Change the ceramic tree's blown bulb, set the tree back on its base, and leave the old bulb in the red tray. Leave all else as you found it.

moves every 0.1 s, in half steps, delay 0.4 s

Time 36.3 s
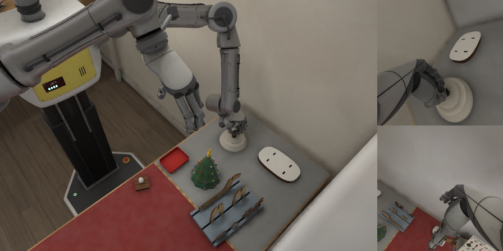C552 R500618351500600500567500426104t509490633i525612635m507613635r489613631e408585327 L563761442500600500402500480016t516463632i525433634m506431634r489430632e533633475

Lt502477492i498513496m500507498
L498498501t502477492
Lt502477491
Lt502477491
L498500501t502477491
L498502501t502477491
L498504501t502477491
L498504501500498500500t502477491
L498504501500492500500t502477491
L498504501500484500500t502477491
L498504501500480500500t502477491
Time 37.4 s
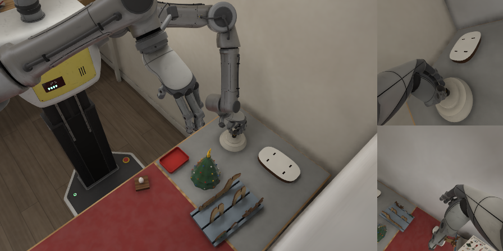C552 R500618351500600500567500426104t509490633i525612635m507613635r489613631e408585327 L563761442500600500402500480013t517462633i525434635m506432635r489436632e533633475

L500504500500478500500t502477491
L500502500500476500500t502477491
L498502501500472500500t502477491
L498502501500470500500t502477491m500508497
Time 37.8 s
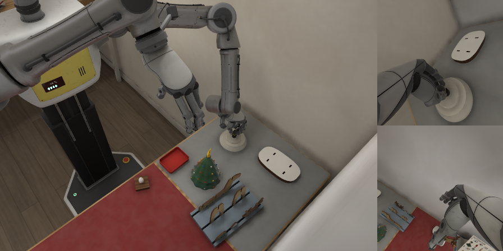C552 R500618351500600500567500426104t509490633i525612635m507613635r489613631e409585327 L563761442500600500404500473013t517462633i525434635m507432635r489436632e533634475

L498502501500464500500t502477491i498511496
L498502501500458500500t502477491
L498502501500446500500t502477491m499508497e499522471
L498502501501434502500t502477491
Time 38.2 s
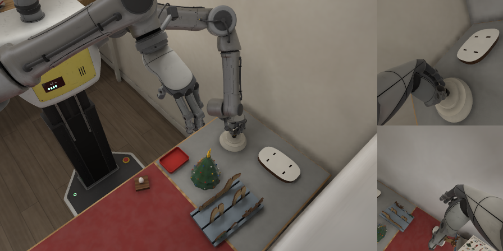C552 R500618350500600500567500426104t509490633i525612635m507613635r489613631e409585327 L563761442500600500409500459013t517462633i525435634m507432635r489436632e533635473

L500502500501420502500t502477491
L500502500500404500500t502477491
L500502500500392500500t502477491
L499502503498386501500t502477491
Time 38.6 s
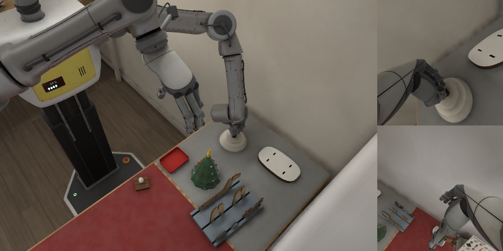C552 R500618351500600500567500426104t509490633i525612635m507613635r489613631e409585327 L564761442501600500429500430013t517462633i525435634m506432635r489436632e533638470

L499502503498386501500t502477491
R496498501 L499502503498388501500t502477491
L498502501498388501500t502477491
L498502501498388501500t502478491
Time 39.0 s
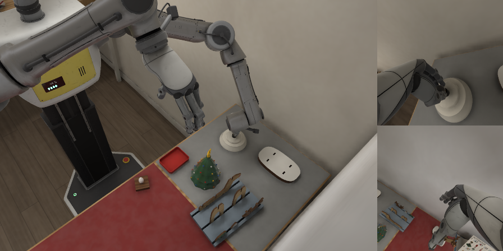C552 R500618350500600500567500426104t509490633i525612635m507613635r489613631e409585327 L564761442501600501490501400013t517462633i525435634m506432635r489436632e532646465

L496502501498388501500t502478491
L496502501497388499500t502478491
L496502501497386499500t502478491
L496502501497386499500t502479491
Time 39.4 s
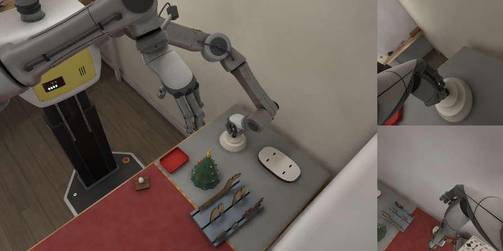C552 R500618351500600500567500426104t509490633i525612635m507613635r489613631e408585327 L565761442500600501564500424013t517462633i525434635m506432635r489436632e529657464

L496502501497388499500t502479491m500509496
L496502501497388499500t502479491
L496502501497388499500t502479492e488484613
L496502499497386499500t502479492m500509497
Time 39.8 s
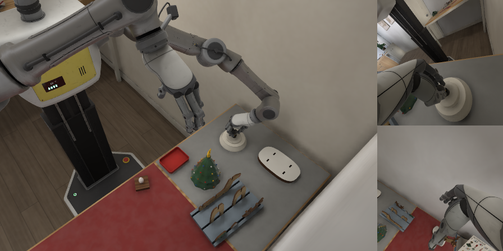C552 R500618351500600500567500426104t509490633i525612635m507613635r489613631e408585327 L565761443500600501600500493012t517461633i525434635m506431635r489436632e527667469

L496502499497386499500t502479492i497513496
L497500499496386499500t502479491
L497500499497386499500t502478491
L497502499497386499500t502478491
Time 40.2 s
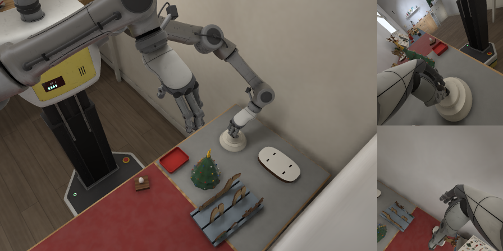C552 R500618351500600500567500426104t509490633i525612635m507613635r489613631e408585327 L564761443500600501576499565012t517461633i525434635m506431634r489436632e525666490

L497500499497386497500t502478491
L497500499497386497500t502478491
L499500496499388498500t502477491
L499500496499386498500t502477491
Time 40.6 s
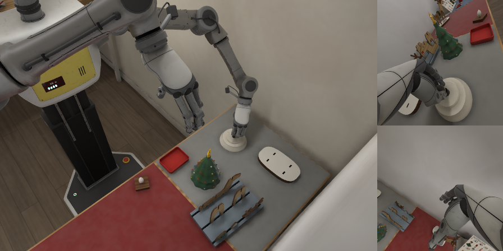C552 R500618351500600500567500426104t509490633i525612635m507613635r489613631e408586327 L563761443499600501506499600013t517462633i524434635m506432635r489436632e520658511

L499500498499386498500t502477491i499511496
L496502501502386499500t502477491
L494502502502388499500t502477491
L494502502502388499500t502477491
